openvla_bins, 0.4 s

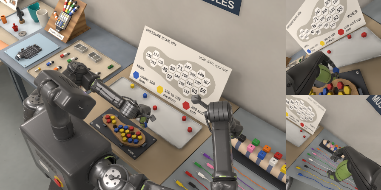R 271 154 1254, -11 77 63, 71 -38 59, 38, tips 15 21 124, 24 73 125, 6 73 125, -10 40 66, -21 39 59. L 10 134 1699, 4 70 71, -45 65 -61, 7, tips 15 -31 125, 16 -62 126, 6 -44 69, -10 -41 61, -21 -40 55. Base. Camera 1373, -4 -70 -71

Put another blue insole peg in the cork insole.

128 128 128 128 128 128 100 128 128 128 128 128 128 128 128 128 128 128 128 128 128 128 57 122 138 127 154 154 0 128 128 128 128 128 128 128 128 128 128 128 128 128 128 128 128 128 128
